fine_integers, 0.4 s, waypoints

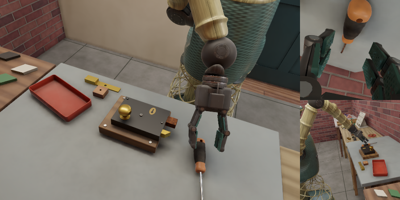R 728 143 71, 58 27 -77, -41 91 1, 58. Camera 1107 143 540, -65 -30 -70, -49 87 8
72829,14312,7147,-5045,24010,1962,5832

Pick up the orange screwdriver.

73214,14129,4369,-4882,24035,1898,5833
